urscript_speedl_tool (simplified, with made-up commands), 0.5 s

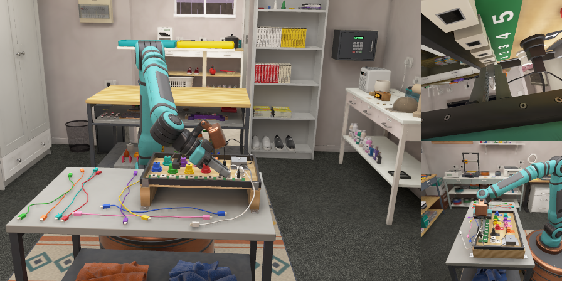R 54 458 1178, 81 59 -3, 4 0 100, 12. Camera 568, 1 29 96, 100 -2 0

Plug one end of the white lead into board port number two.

speedl(in_tool([-0.001, 0.000, -0.003, 0.00, 0.00, 0.00]), a=5)
rq_move(193)
